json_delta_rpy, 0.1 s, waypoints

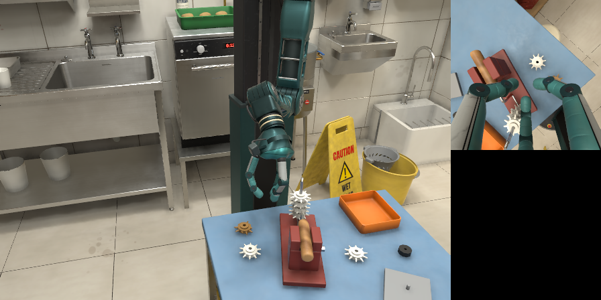R 407 -258 1030, 28 -21 -94, -96 -5 -27, 28, tips 0 -22 152, 19 11 152, -19 11 152. Base. Camera 1061 -639 1591, -80 33 -50, 39 92 -2

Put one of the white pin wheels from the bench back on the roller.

{"arm": {"position": {"x": 11.2, "y": -44.2, "z": -65.4}, "rotation": {"roll": 9.0, "pitch": 12.1, "yaw": -2.2}, "thumb": {"thumb_x": 0.0, "thumb_y": 0.4, "thumb_z": 0.1}, "index": {"index_x": -0.1, "index_y": -0.4, "index_z": 0.5}, "middle": {"middle_x": 0.3, "middle_y": 0.4, "middle_z": 0.0}}, "base": {"forward": 0.8, "left": 0.0, "turn_left": 0.0}}
